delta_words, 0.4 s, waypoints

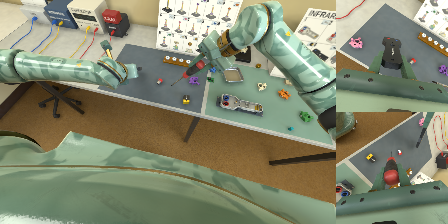R 103 353 357, -51 84 20, -70 -53 47, 29. L -169 416 402, -3 70 72, 100 -4 8, 42. Base. Camera 1361, 0 89 45, 100 0 0

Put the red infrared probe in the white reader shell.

R left 5 up 19 near 33 tipaway 5 ccw 35 tipright 18 close 29 L left 22 down 58 near 43 tipaway 29 cw 12 tipleft 1 close 10 B500500500
